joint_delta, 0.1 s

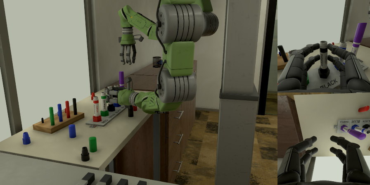R joints 26 -20 85 50 114 155 -2, 442 -371 206, 0 0 -100, 0 100 0, 35, tips 18 -26 147, 18 26 146, -18 26 146, -18 -26 146. L joints -59 -23 16 77 -104 -45 -138, 430 -100 94, 91 -41 0, -41 -91 -3, 16, tips 18 15 146, 18 -17 146, -18 -16 147, -18 17 146. Torso joints 789. Base. Camera -81 947 398, 32 -91 -25, -94 -33 -2

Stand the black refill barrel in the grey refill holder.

R500500500500500500500501t500500501i500501501m500501501r500499501 L502512488486485495523485t500490496i500514494m500514494r500486495 B500500500
